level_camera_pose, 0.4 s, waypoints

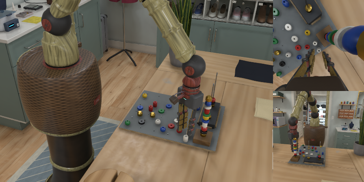R 197 749 915, -1 100 1, 59 1 -81, 29. Base. Camera 833, 0 53 85, 100 0 0
R549687479499600501559501419029 B500500500

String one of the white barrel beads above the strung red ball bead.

R550697479499600500559501419029
